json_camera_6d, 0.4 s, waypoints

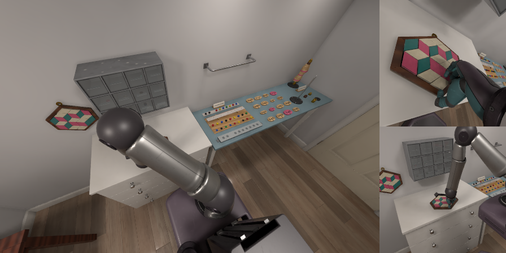R -225 202 840, 0 63 78, 10 -78 62, 25, tips 16 19 107, 17 72 108, 7 44 66, -10 42 59, -21 40 54. Base. Camera 796, 0 -63 -78
{"arm": {"position": [-0.225, 0.202, 0.840], "rotation": [-0.995, -0.076, 0.063, 0.099, -0.775, 0.624], "gripper": 0.025, "thumb": [0.016, 0.019, 0.107], "index": [0.017, 0.072, 0.108], "middle": [0.007, 0.044, 0.066], "ring": [-0.010, 0.042, 0.059], "little": [-0.021, 0.040, 0.054]}, "base": [0.000, 0.000, 0.000]}

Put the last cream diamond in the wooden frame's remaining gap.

{"arm": {"position": [-0.223, 0.191, 0.830], "rotation": [-0.996, -0.072, 0.062, 0.094, -0.773, 0.627], "gripper": 0.038, "thumb": [0.015, 0.012, 0.112], "index": [0.015, 0.088, 0.114], "middle": [0.007, 0.043, 0.072], "ring": [-0.010, 0.042, 0.061], "little": [-0.021, 0.039, 0.057]}, "base": [0.000, 0.001, 0.000]}
